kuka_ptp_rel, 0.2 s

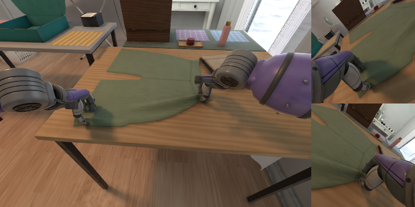R joints 122 35 -91 95 -128 65 -119, 644 -79 15, 1 0 -100, 99 14 1, 2, tips 18 44 119, 21 60 124, 4 61 124, -12 62 122. L joints 105 86 -78 132 47 -64 65, 475 312 16, 1 0 -100, -99 -14 -1, 43, tips 15 -18 124, 21 -76 125, 4 -76 125, -12 -74 122. Torso joints 219. Base. Head 12 45. Camera 219 17 382, 69 15 -71, 21 -98 0

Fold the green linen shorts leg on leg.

R: PTP_REL {A1 0.08, A2 -0.26, A3 0.12, A4 -0.69, A5 0.59, A6 -0.14, A7 -0.60}
R: GRIP(0.0)
R: SET_thumb({thumb_x 0.0, thumb_y 2.5, thumb_z -1.6})
R: SET_index({index_x -0.5, index_y -2.8, index_z -0.7})
R: SET_middle({middle_x -0.1, middle_y -3.0, middle_z -0.7})
R: SET_ring({ring_x 0.0, ring_y -2.8, ring_z 0.0})
L: PTP_REL {A1 0.05, A2 -0.38, A3 0.13, A4 -0.54, A5 0.19, A6 -0.03, A7 -0.28}
L: GRIP(35.4)
L: SET_thumb({thumb_x 0.1, thumb_y -1.9, thumb_z 0.0})
L: SET_index({index_x 0.0, index_y 2.3, index_z 0.0})
L: SET_middle({middle_x 0.0, middle_y 2.5, middle_z 0.0})
L: SET_ring({ring_x 0.0, ring_y 3.0, ring_z 0.0})
